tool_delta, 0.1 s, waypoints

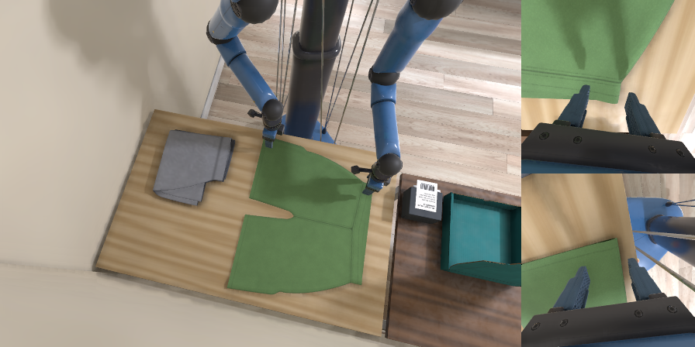R 23 1228 584, 0 100 0, 31 0 95, 61. L 400 1229 379, 0 100 0, 36 0 93, 56. Base. Camera 1280, -2 94 33, 100 2 0

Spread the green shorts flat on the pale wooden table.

R499499499500500501501 L500500499500500501500 B500501500
